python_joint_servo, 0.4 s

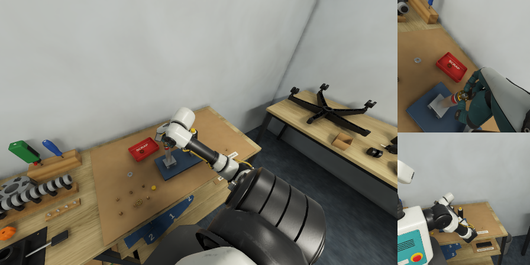R joints 8 36 126 30 -89 20, 450 -333 188, 0 0 -100, 100 0 0, 11, tips 18 28 107, 18 64 108, 7 45 64, -10 43 56, -21 41 52. Torso joints 336. Base. Head -51 42. Camera 64 -70 701, 43 -58 -69, -78 -62 3
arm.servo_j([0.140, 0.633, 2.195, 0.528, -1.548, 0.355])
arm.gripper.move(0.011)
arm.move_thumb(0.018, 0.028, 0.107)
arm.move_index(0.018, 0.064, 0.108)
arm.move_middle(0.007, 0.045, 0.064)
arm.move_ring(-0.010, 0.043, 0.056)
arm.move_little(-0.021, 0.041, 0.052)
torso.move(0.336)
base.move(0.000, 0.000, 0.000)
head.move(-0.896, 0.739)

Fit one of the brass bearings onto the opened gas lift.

arm.servo_j([0.127, 0.612, 2.178, 0.507, -1.528, 0.336])
arm.gripper.move(0.000)
arm.move_thumb(0.018, 0.030, 0.105)
arm.move_index(0.018, 0.058, 0.105)
arm.move_middle(0.007, 0.044, 0.064)
arm.move_ring(-0.010, 0.042, 0.057)
arm.move_little(-0.021, 0.040, 0.052)
